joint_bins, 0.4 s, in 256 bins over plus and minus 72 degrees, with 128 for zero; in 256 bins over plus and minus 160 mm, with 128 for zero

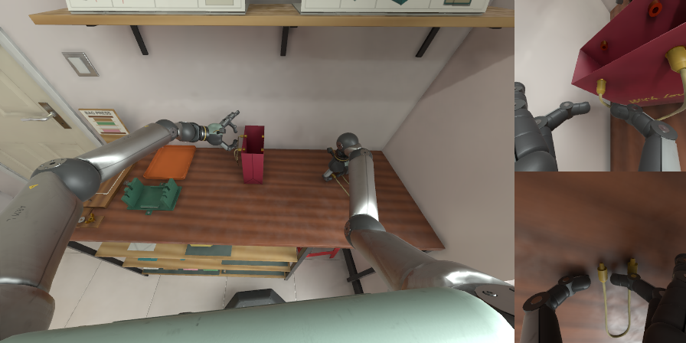R joints 33 12 18 67 -38 -100 91, 625 -430 2, 2 -12 -99, 25 -96 13, 25, tips 0 -22 128, 23 102 129, 0 21 130, -23 102 129. L joints 75 28 -88 58 -24 28 101, 777 30 170, 37 -82 -44, -69 7 -72, 26, tips 0 23 129, 23 -103 129, 0 -21 130, -23 -103 129. Torso joints 764. Base. Camera 133 -7 667, 65 -6 -76, -9 -100 0

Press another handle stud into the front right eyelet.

128 129 126 126 129 130 129 52 128 127 128 128 128 128 128 128 128 128 128 128 128 127 128 127 128 129 128 53 128 128 128 128 128 128 128 128 128 128 128 128 128 128 128 128
